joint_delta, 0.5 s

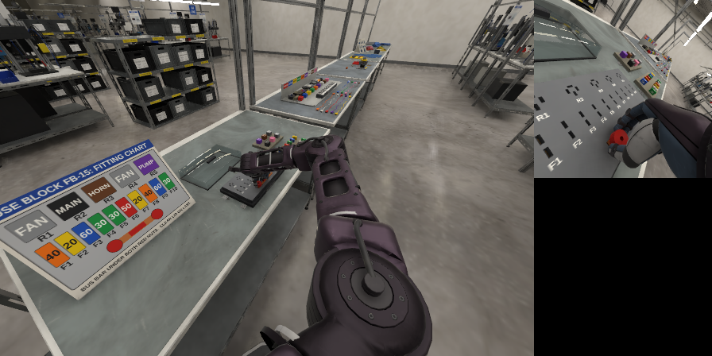R joints 85 63 -112 80 51 -66 102, 516 -474 53, 0 -1 -100, 39 -92 1, 18, tips 15 22 104, 21 51 105, 6 54 106, -9 35 48, -18 35 43. Torso joints 759. Base. Head -49 41. Camera 108 -68 588, 50 -56 -66, -75 -66 0

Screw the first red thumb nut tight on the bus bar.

R500499503499506496496516t499494501i499512500m499509500r500500502l501498502 B500500500
